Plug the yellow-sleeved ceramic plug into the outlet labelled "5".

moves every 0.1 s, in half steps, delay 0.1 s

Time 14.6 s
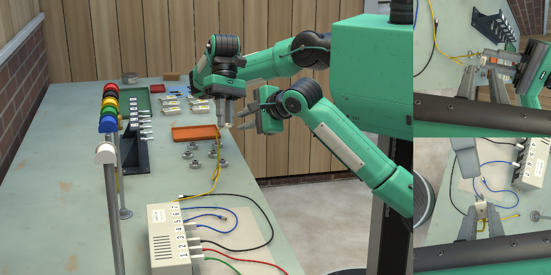C522 R510625583498585448420468450017e498624691 L519618574441547565497418557023e618649506

hold
hold
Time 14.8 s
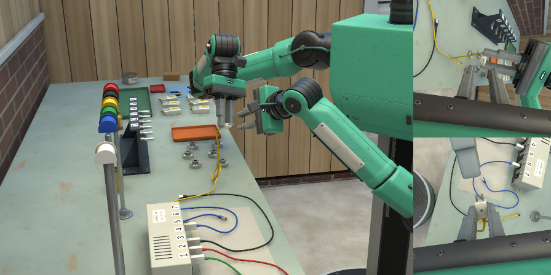C522 R510625583498585448420468450017e498624691 L519618574441547565497418557023e618649506

hold
hold
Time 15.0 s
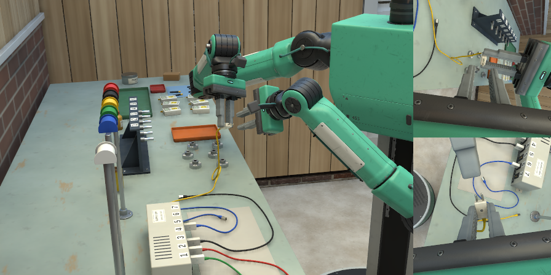C522 R510625583498585448420468450017e498624691 L519618574441547565497418557023e618649506

hold
hold
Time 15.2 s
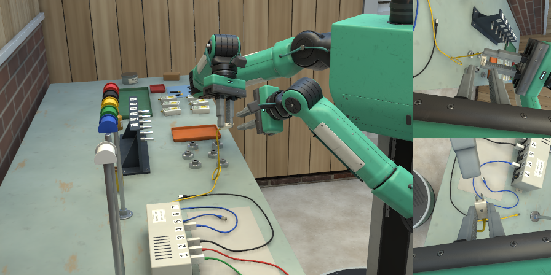C522 R510625583498585448420468450017e498624691 L519618574441547565497418557023e618649506

hold
hold
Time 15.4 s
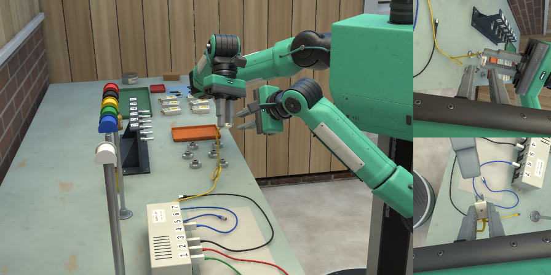C522 R510625583498585448420468450017e498624691 L519618574441548565497418557023e618649506

hold
hold
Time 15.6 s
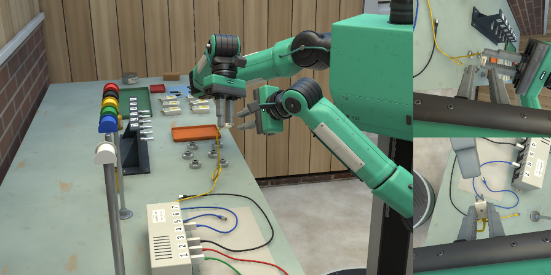C522 R510625583498585448420468450017e498624691 L519618574441547565497418557023e618649506

hold
hold
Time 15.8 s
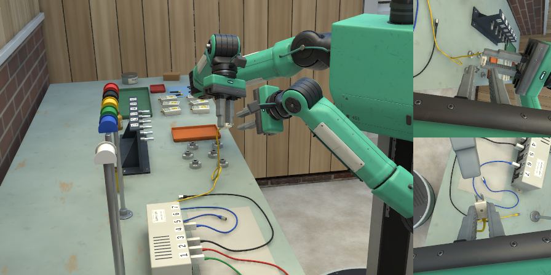C522 R510625583498585448420468450017e498624691 L519618574441547565497418557023e618649506

hold
hold
